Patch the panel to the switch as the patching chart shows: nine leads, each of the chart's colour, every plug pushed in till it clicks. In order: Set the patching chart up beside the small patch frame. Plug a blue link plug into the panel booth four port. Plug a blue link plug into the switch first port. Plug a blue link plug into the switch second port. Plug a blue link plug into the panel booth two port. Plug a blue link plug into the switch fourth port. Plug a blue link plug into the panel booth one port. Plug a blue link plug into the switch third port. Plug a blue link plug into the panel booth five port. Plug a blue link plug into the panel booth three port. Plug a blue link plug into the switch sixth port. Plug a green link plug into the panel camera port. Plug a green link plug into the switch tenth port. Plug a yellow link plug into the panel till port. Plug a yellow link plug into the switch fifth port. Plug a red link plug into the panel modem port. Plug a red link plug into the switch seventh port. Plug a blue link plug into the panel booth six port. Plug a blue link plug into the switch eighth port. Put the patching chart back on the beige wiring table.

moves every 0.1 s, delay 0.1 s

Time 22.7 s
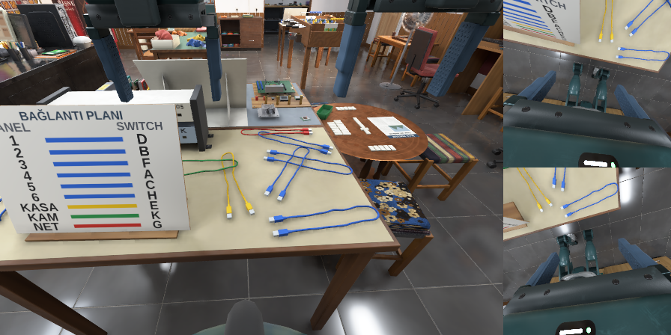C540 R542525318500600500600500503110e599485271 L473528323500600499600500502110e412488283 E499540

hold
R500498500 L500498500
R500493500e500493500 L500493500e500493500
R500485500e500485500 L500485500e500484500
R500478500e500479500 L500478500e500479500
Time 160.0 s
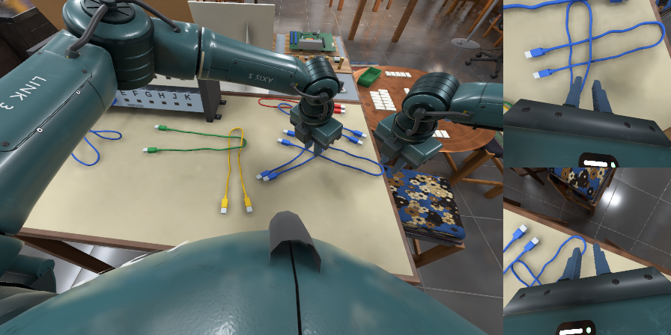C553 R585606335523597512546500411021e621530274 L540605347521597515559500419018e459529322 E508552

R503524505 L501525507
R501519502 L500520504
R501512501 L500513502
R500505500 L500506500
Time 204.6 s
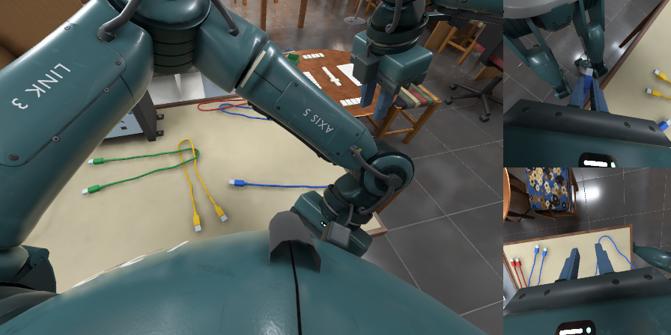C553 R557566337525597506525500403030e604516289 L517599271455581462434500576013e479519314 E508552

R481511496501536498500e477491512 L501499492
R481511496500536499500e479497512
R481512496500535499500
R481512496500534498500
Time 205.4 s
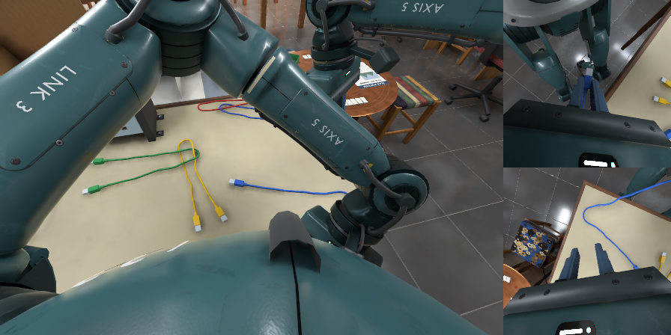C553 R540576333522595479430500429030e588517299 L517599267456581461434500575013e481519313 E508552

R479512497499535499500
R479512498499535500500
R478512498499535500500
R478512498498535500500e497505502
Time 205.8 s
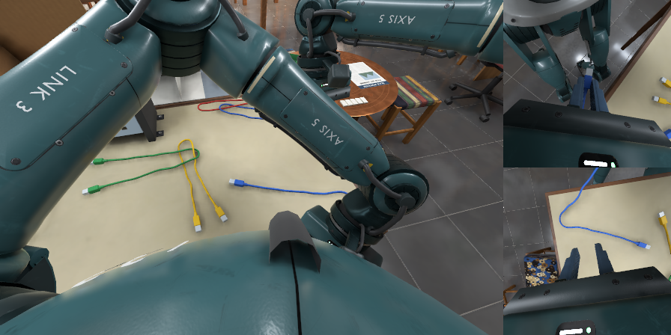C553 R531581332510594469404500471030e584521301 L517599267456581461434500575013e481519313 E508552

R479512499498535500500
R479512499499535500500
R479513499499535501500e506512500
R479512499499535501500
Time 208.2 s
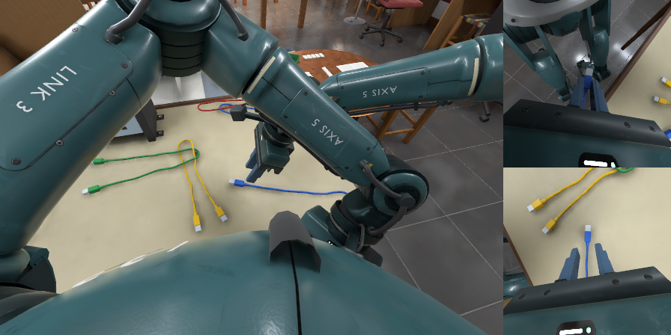C553 R498603327459591499496500600030e585523301 L517599267456581461434500575013e481519313 E508552

hold
R499502501500500504500
R497505501500500509500
R495507501499500513500
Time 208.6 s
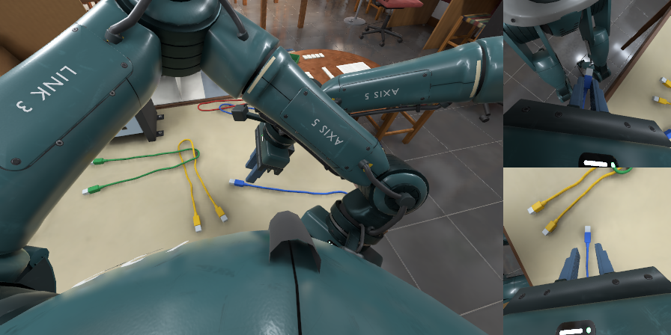C553 R498603327456590499497500600030e586524301 L517599267456581461434500575013e481519313 E508552

R493508501499499516500
R493508501499499517500
R494509501500500516500
R493512501500500511500
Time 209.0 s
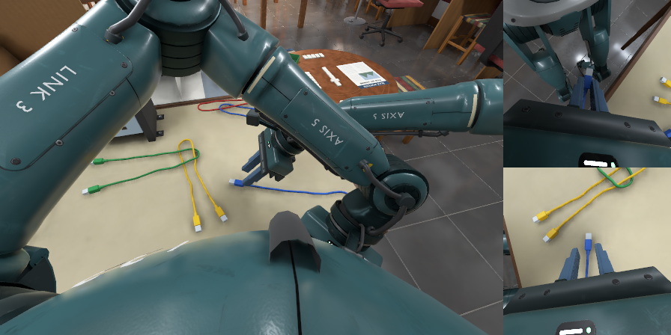C553 R495606327437578497496500600030e593536299 L517599267456581461434500575013e481519313 E508552

R492516500500500507500
R493514500
R496511500
R498506500
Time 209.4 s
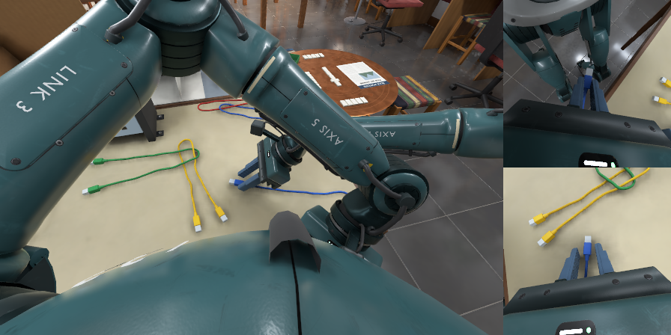C553 R492612328430572497496500600030e594545297 L517599267456581461434500575013e481519313 E508552

hold
hold
R500500500500500500470
hold
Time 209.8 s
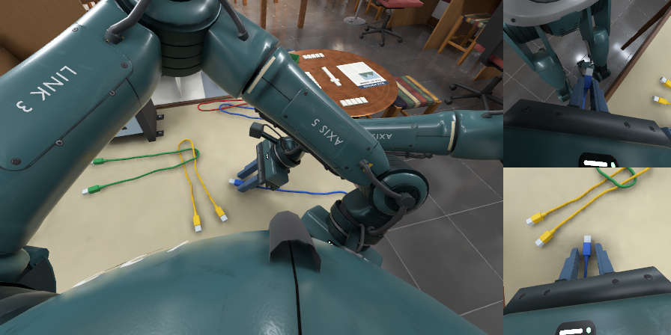C553 R492613328430572497496500600029e593546298 L517599267456581461434500575013e481519313 E508552

hold
hold
hold
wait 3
L496496506500505500500
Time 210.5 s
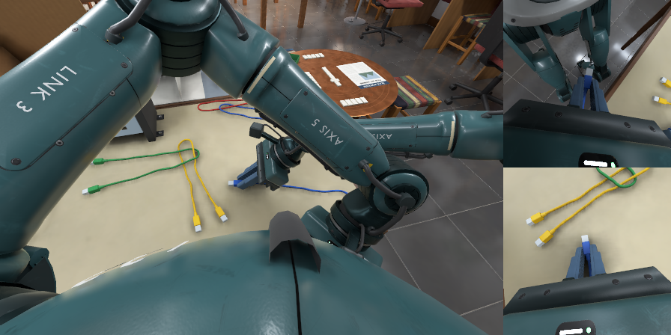C553 R492613328430572497496500600013e593546298 L517599267456581461434500575013e481519313 E508552

L491491513500512500500
L487486519500519499500
L485484522500522500500
L483483525500524500500
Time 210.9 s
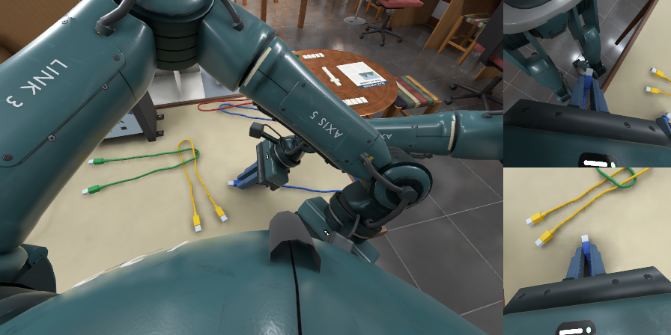C553 R492613328430572497496500600013e593546298 L515596270452581467443500582013e480516313 E508552

L483482526500525500500
L483482525500525501500
L484482525501525501500
L484482525501525500500
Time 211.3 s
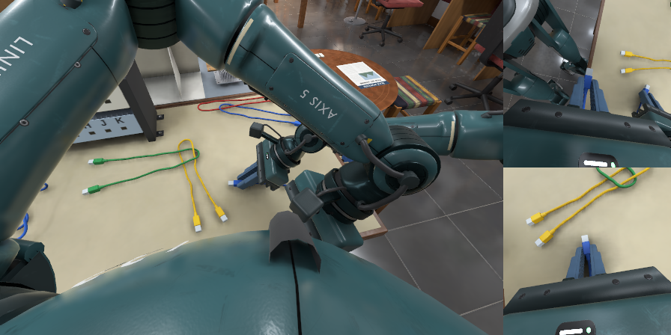C553 R492613328430572497496500600013e593546298 L507588282443581487479501598013e476511313 E508552

R500497500 L484482526500525500500
R500486500 L484482525500524500500
R501472500500501500500 L484482525500524501500
R506459501500506500500 L484482525501525500500
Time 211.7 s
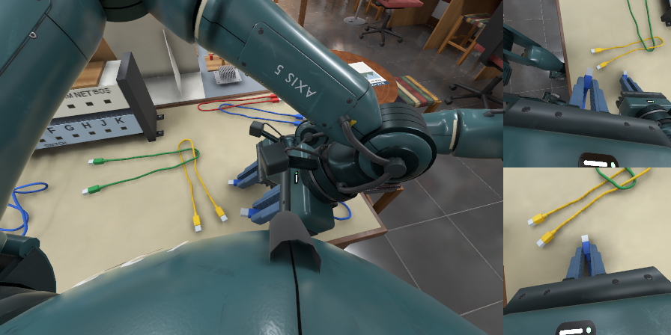C553 R492611327430572497496500600013e594545298 L501581293443581509515500599013e469505313 E508552

R513454500500511500500 L484482525501525500500e477477494
R521459500500518500500 L485482525501524500500e475471490
R525468500500522500500e515442482 L486482525500524501500e472477492
R522476499499520501500e496427483 L488485521500521500500
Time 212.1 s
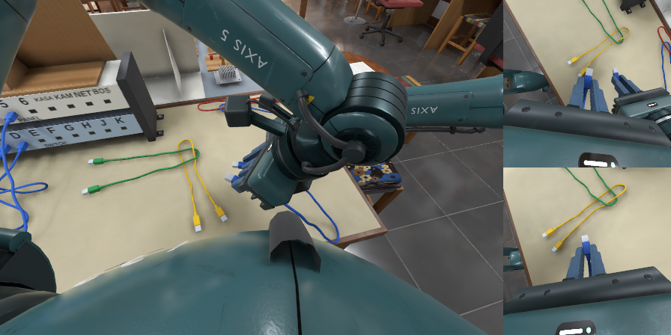C553 R497594328431572509512500599013e600528294 L494573303449581529549499587013e459496311 E508552

R519481499499517501500e474416483 L489487518500517500500
R520483501500516500500e464421480 L490489515500515500500
R518486503501514499500 L492491512501512500500
R514490502500510499500 L495493510501509500500
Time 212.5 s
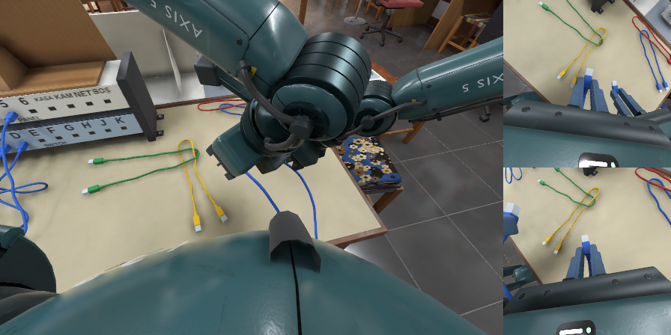C553 R506585327435572526538501593013e593496286 L489567311459581541571500571013e447492310 E508552

R510492501500508500500e489480489 L496494509500508500500
R509492501500508500500e496487490 L496495507500507501500
R509492500501508500500e501491490 L496495507500507500500
R509492500500507500500e505494491 L496494507500507500500
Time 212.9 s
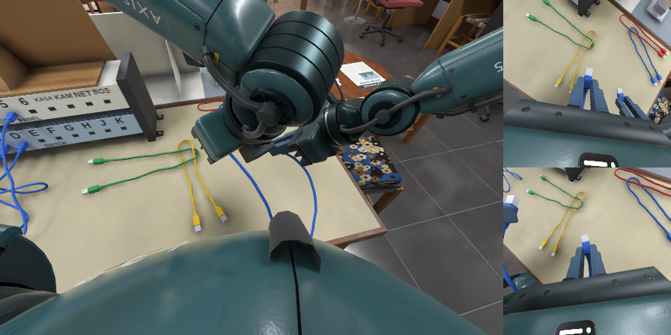C553 R511581328440572535550500587013e587486281 L487565315464581547579500561013e441491310 E508552

R510492500500508500500e507495491 L495494508500508500500
R513490500500511500500e509494487 L493492511500511500500
R517487499500514500500e510491483 L492490514501514500500
R519484499499515500500e509489480 L491488515501515500500
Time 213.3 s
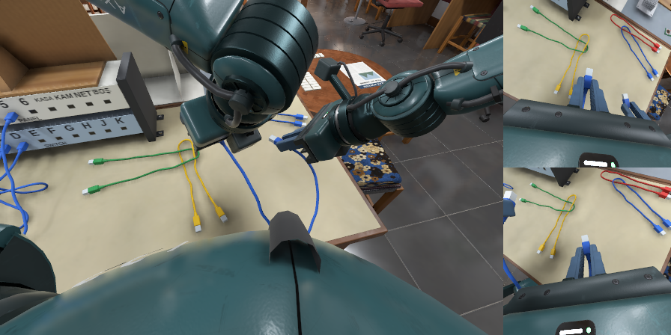C553 R515578328445571543561500579013e590483276 L485562319471581551586500550013e433491309 E508552

R523481499499519500500e509487476 L489486518500518500500
R528478500500523500500e509486472 L487484522500522500500
R530476500500525500500e506485469 L485482524501524500500e447520488
R531475500500526500500e503485469 L485481524501524500500
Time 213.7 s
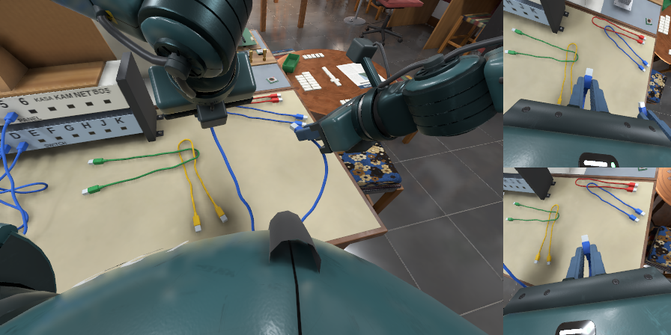C553 R525570328458572556580500560013e594478266 L481557326485581557597499526013e417493305 E508552

R531475500500526500500e503488471 L486484522500522500500
R531475500499525500500e506492475 L488486519501519501500
R531476499499525500500e509497478 L492490513501514501500
R531476498500525500500e512501482 L496494508500509500500
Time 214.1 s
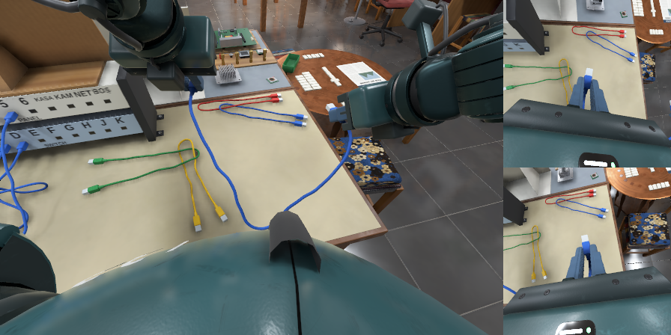C553 R539559328481572567596500527013e597474254 L475550336504581559600499494013e398502299 E508552

R529478497500523500500e512504487 L498497504
R526480497500521500500e510504491 L499499501500501500500
R519486498500515500500e507504495
R511491499500509500500e505504498
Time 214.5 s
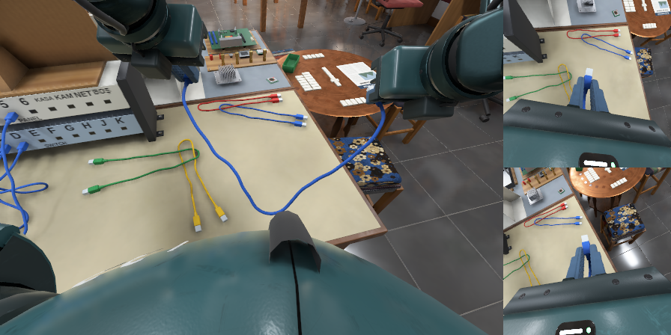C553 R551550326504572569600500494013e602475248 L474548338509581558599499486013e395504297 E508552

R505496500500504500500e503503500
Re501501501
hold
hold
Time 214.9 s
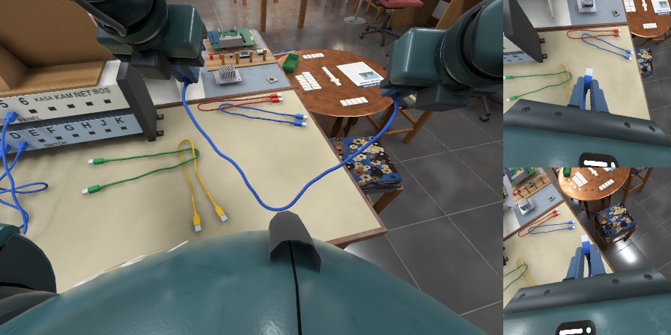C553 R554547326510572569599500486013e603476247 L474548338509581558599499486013e395504297 E508552

hold
B500502502
B499506507
B497512513
B496518519
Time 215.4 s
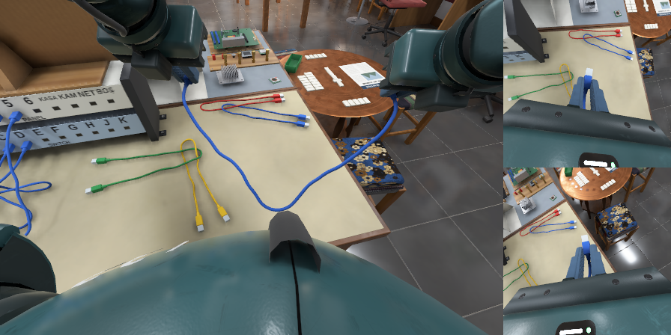C553 R554548326509572569599500486013e604476247 L474548338508581558599500486013e395504298 E508552

B495523524
L499500501500501500500 B494527528
B493531533
B492533536
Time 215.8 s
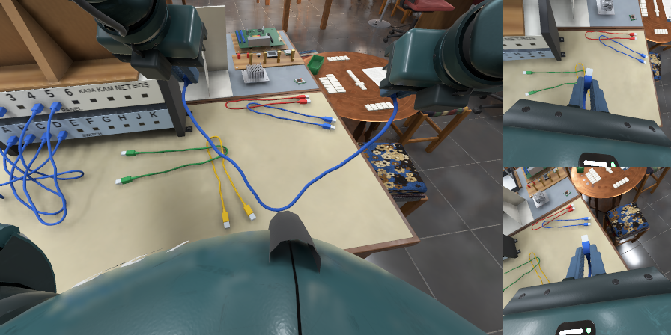C553 R554548326510572569599500486013e605476246 L474548338509581558599500486013e397504298 E508552

B491535538
B491537539
B491537540
B492537540
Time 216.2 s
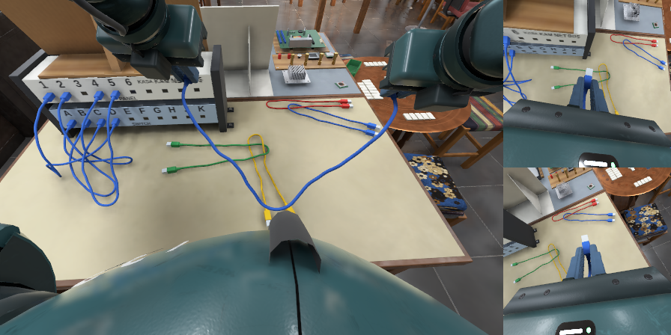C553 R554548326510572569599500486013e606476246 L474548338509581558599499485013e398504299 E508552

B492535538
B493532534
B493528531
B494525527
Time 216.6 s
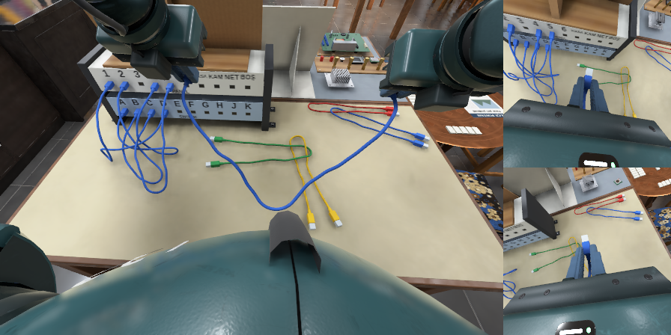C553 R554547326510572569599500486013e605476246 L474548338509581558599499485013e397504298 E508552

B495521522
B497515516
B498509510
hold
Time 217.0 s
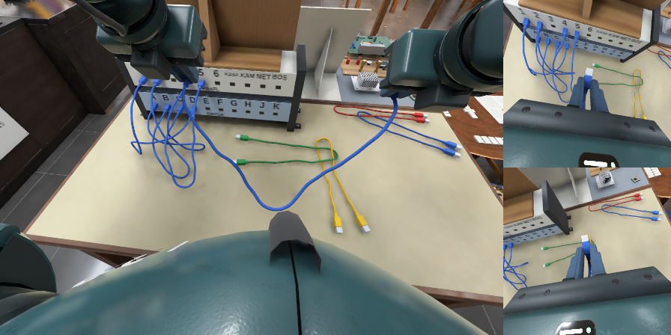C553 R554547326510572569599500486013e604476247 L474548338509581558599499485013e396504297 E508552

hold
hold
hold
hold
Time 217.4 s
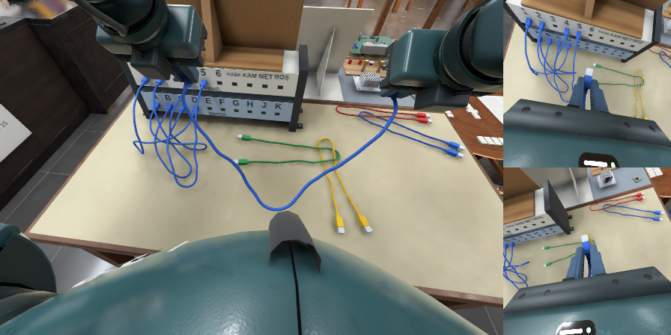C553 R554548326510572569599500486013e603476247 L474548338509581558599500485013e394504297 E508552

hold
R489504506e496503518 L490505505
R476508513e490506536 L479510512
R464513521500500499500e482511552 L468515519
R457514524e471511555 L462517523
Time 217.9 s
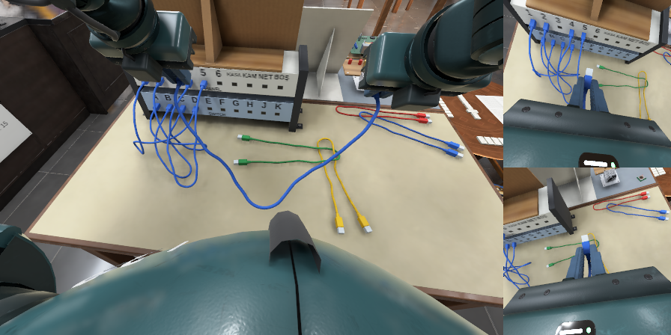C553 R547550330510572569599500486013e601477254 L468551341509581558599499485013e391507295 E508552

R453516525e460507550 L458519524501499501500
R452515525e454504541 L457520523
R452515525e452506536 L457520523
R453515525501499500500e453509532 L458519524
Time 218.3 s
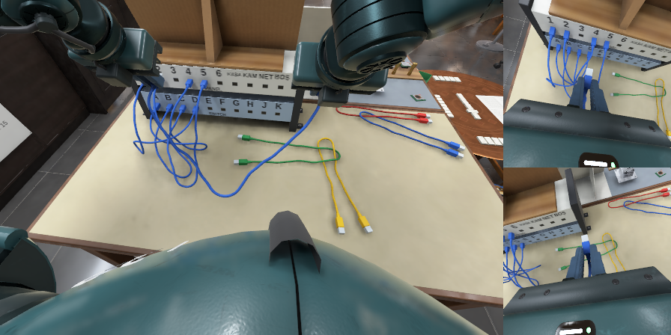C553 R527556340510572569599500486013e586480275 L451559351508580559599500486013e381518287 E508552

R453516526e453513528 L458519524500499500500
R453515526e454516525 L459518523
R453515526e455519522 L464516520
R453515526e455522519 L471513516
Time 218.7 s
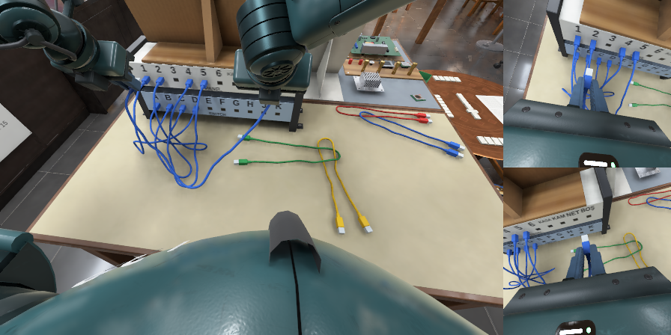C553 R507563350510572569599500486013e566486288 L434567361508581559599499487013e375526279 E508552

R453515526e456525516 L481509511
R454515525e461532517 L488505506
R458519523501499500500e470544521 L495502503
R465525521e479552521
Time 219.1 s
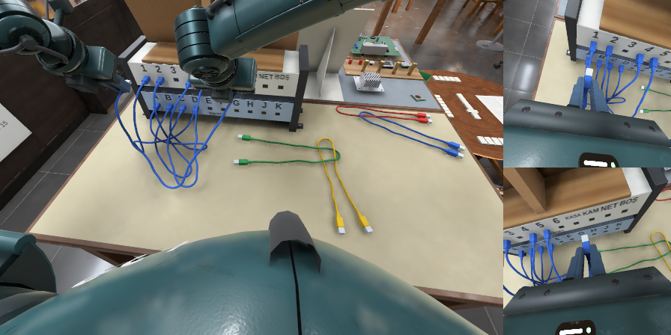C553 R487570361510572568599500486013e548497296 L427570365508580559599499487013e373528277 E508552

R478533515e486550517
R490537509e495544512
R496539507e498540509
R498538508e498539507
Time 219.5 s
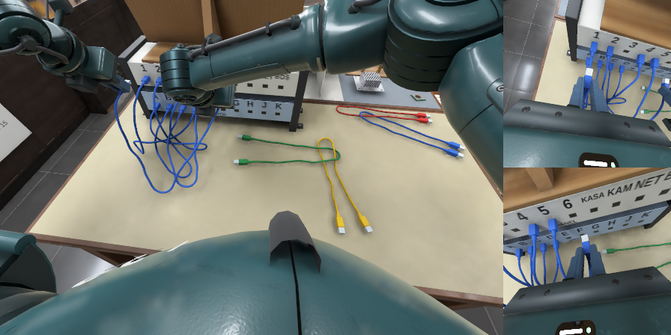C553 R479584366509572569599500486013e541517303 L427570366508580559599499487013e373528277 E508552

R497534511e494536504
R495528513e493534501
R496519513e493523499
R498511510e495513499
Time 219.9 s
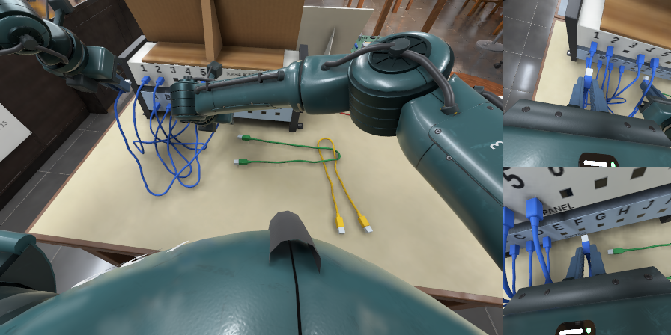C553 R477598371509572569599500486013e539533305 L427570366508580559599499487013e373528277 E508552

R500504506
R500501502
hold
hold
hold
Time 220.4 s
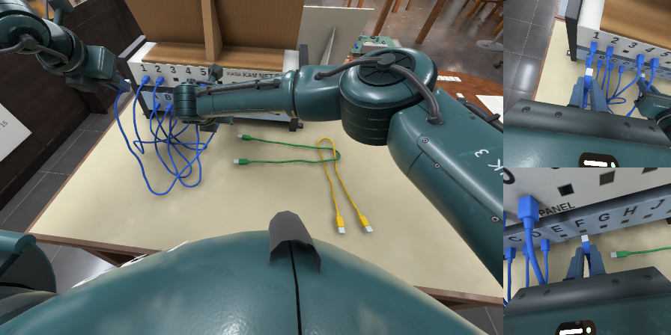C553 R477599373509572569599501486013e537536305 L427570366508580559599499487013e373528277 E508552

R500500504
R499500509501499500500
R499500510
R500500509
R501500508
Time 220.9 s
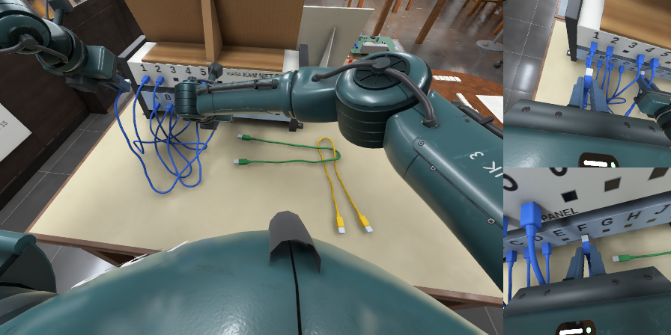C553 R477599376509571570599501487013e536537304 L427570366508580559599499487013e373528277 E508552

R501499509
R500499508
hold
hold
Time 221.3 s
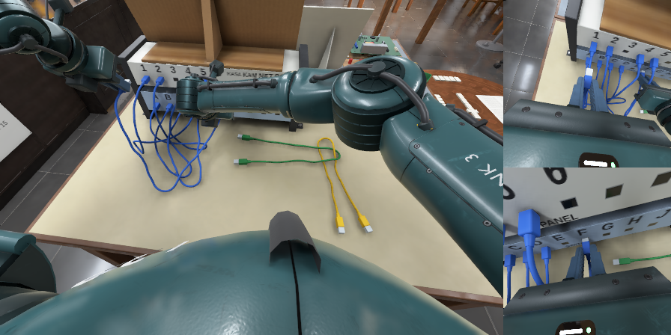C553 R477599377509572569599500487013e535538304 L427570366508580559599499487013e373528277 E508552

hold
R500499506
R501499509
R501499511
R501499513
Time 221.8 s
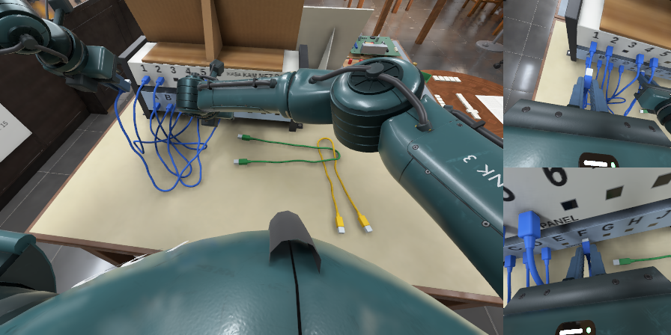C552 R477599378509572568599500486013e535538305 L427570366508580559599500487013e373528277 E508552

R502500513
hold
R501500510
R501500508
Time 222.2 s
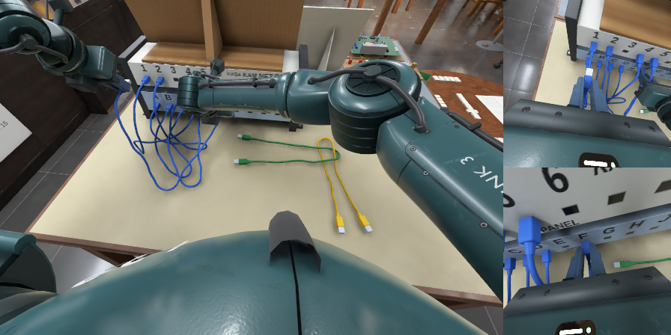C552 R477599379509572568599500487013e535539304 L427570366508580559599500487013e373528277 E508552

R501500505
R500500501
R500500499
R500500498
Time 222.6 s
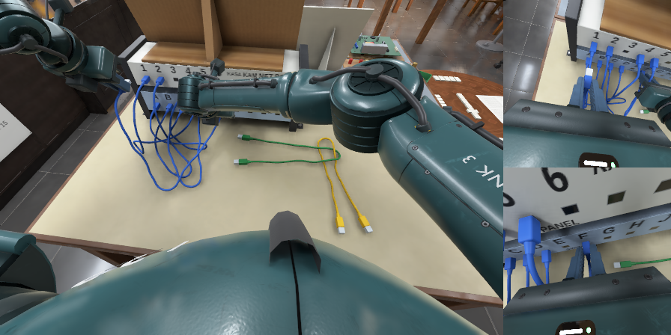C553 R477599379509572569599501487013e535539304 L427570366508580559599499487013e373528277 E508552

R500500499
R500499500
hold
hold
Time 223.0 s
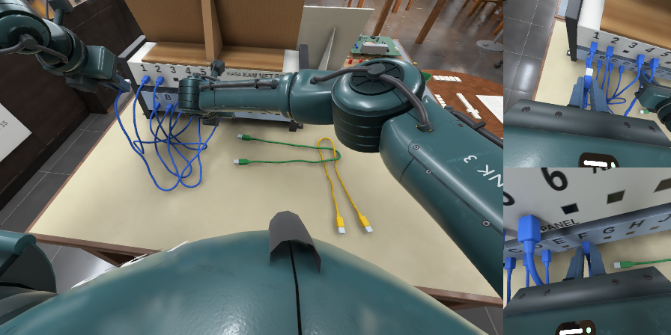C553 R478599379508571569599501487013e536539304 L427570366508580559599499487013e373528277 E508552

R500500500500501500510
R500500500500501500506
R500500500500500500500
hold
